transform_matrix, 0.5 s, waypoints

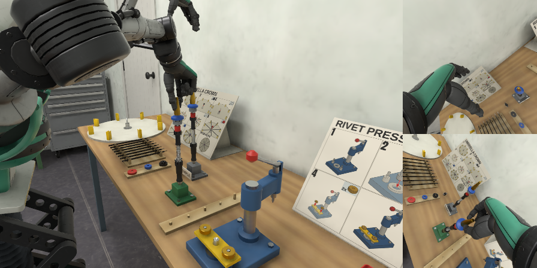R 478 -82 309, 0 0 -100, 74 67 -1, 6, tips 15 32 124, 16 62 125, 6 44 74, -10 40 66, -22 39 59. L 599 157 534, 0 0 -100, -100 0 0, 96, tips 15 12 123, 21 -106 124, 4 -106 125, -13 -107 122, -28 -104 102. Base. Camera 211 -779 468, 42 85 -32, 90 -45 -1
right matrix: -0.673 0.740 -0.005 0.478 0.740 0.673 -0.004 -0.082 0.000 -0.006 -1.000 0.309; gripper: 0.006; thumb: 0.015 0.032 0.124; index: 0.016 0.062 0.125; middle: 0.006 0.044 0.074; ring: -0.010 0.040 0.066; little: -0.022 0.039 0.059
left matrix: 0.000 -1.000 0.000 0.599 -1.000 0.000 0.000 0.157 0.000 0.000 -1.000 0.534; gripper: 0.096; thumb: 0.015 0.012 0.123; index: 0.021 -0.106 0.124; middle: 0.004 -0.106 0.125; ring: -0.013 -0.107 0.122; little: -0.028 -0.104 0.102
base: 0.000 0.000 0.000

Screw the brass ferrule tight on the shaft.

right matrix: 0.181 0.983 -0.008 0.478 0.983 -0.181 -0.004 -0.082 -0.005 -0.007 -1.000 0.309; gripper: 0.000; thumb: 0.016 0.042 0.121; index: 0.018 0.052 0.122; middle: 0.006 0.044 0.071; ring: -0.010 0.040 0.063; little: -0.021 0.039 0.056
left matrix: 0.000 -1.000 0.000 0.599 -1.000 0.000 -0.001 0.157 0.001 0.000 -1.000 0.534
